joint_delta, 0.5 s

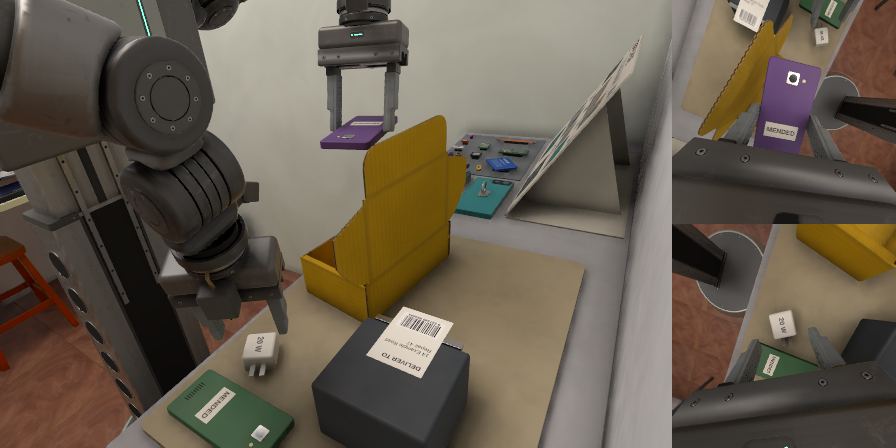R joints 99 21 -123 109 -47 8 -127, 444 -112 83, -14 21 -97, 83 56 0, 66. L joints 125 28 -125 122 -42 13 -75, 467 135 252, 6 -29 -95, -98 -20 0, 65. Torso joints 753. Base. Camera 759 -339 404, -53 70 -48, 83 55 -11

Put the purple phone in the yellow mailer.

R499499500500500499500500 L315469501400481447205490 T501 B500500500
